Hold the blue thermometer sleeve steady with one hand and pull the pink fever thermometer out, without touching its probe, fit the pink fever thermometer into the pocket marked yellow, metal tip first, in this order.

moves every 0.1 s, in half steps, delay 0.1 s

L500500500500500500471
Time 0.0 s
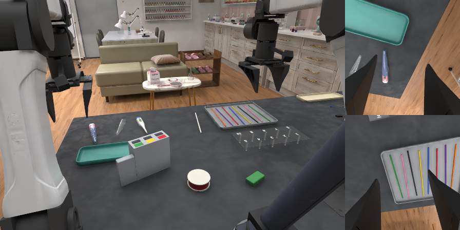C526 R577560418499600501404499471075 L435559375501600500404501471075

L500504513504498502500
L500512534510496503500
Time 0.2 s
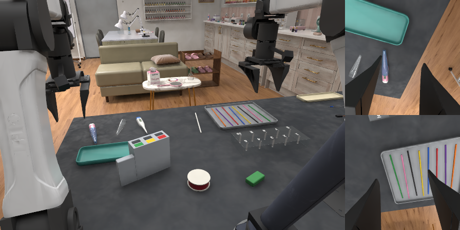C526 R577560418499600501404499471075 L435560375501600500404500472051

L499522561517492507500
L500532584522488510500
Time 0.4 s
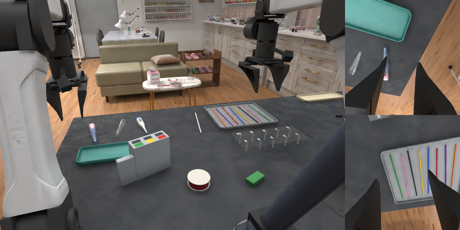C526 R577560418499600501404499471075 L435561378500600503405501470046

L499538593524488511500
L498536592525488509500
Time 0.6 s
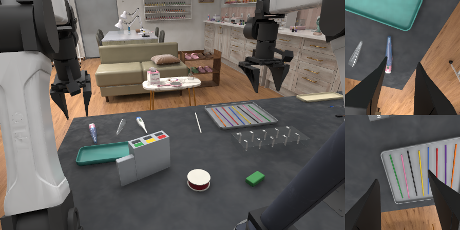C526 R577560418499600501404499471075 L435564386496599510406500466046

L496530578521490507500
L498524563517492507500
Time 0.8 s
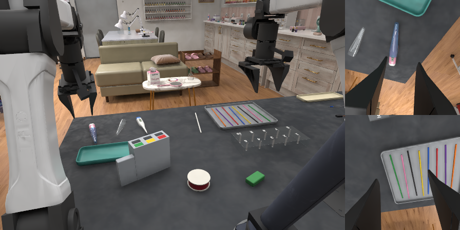C526 R577560418499600501404499471075 L434567395493598518407500463046

L500516541511494506500
L499508522
